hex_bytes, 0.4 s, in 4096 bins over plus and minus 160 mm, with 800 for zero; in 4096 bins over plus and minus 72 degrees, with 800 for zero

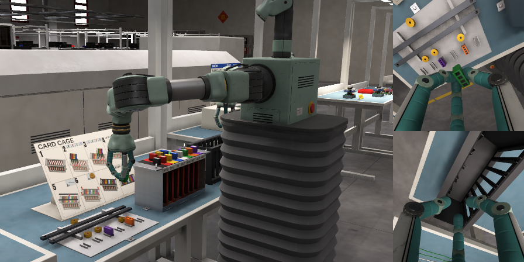R 147 376 2038, -1 100 0, -82 -1 57, 30, tips 0 -23 147, 20 12 146, -20 11 147. L -245 439 1389, 0 100 1, 57 -1 82, 7, tips 0 17 147, 5 -7 144, -5 -7 145. Base. Camera 627, 0 20 98, 100 -2 0

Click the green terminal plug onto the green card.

800800800800800800C98800800800800800800800800800895C0165E800800800E79800800800800800800800800800800800800
